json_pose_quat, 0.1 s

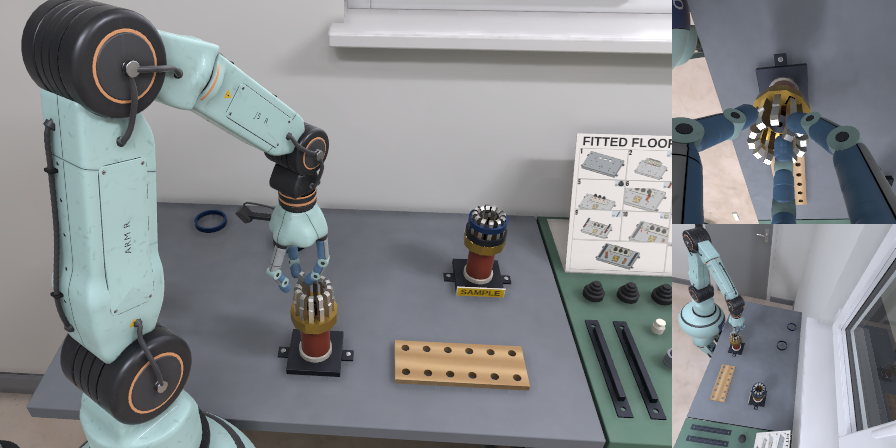R 270 -183 1058, -4 2 -100, 80 -59 -4, 25, tips 0 -34 146, 12 5 149, -13 7 150. Base. Camera -472 -295 1755, 78 5 -62, 6 -100 -1
{"arm": {"position": [0.270, -0.183, 1.058], "rotation": [0.016, -0.893, -0.451, 0.012], "gripper": 0.025, "thumb": [0.000, -0.034, 0.146], "index": [0.012, 0.005, 0.149], "middle": [-0.013, 0.007, 0.150]}, "base": [0.000, 0.000, 0.000]}

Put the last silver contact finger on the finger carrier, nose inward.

{"arm": {"position": [0.269, -0.182, 1.056], "rotation": [0.016, -0.893, -0.450, 0.012], "gripper": 0.010, "index": [0.003, 0.004, 0.146], "middle": [-0.004, 0.006, 0.147]}}
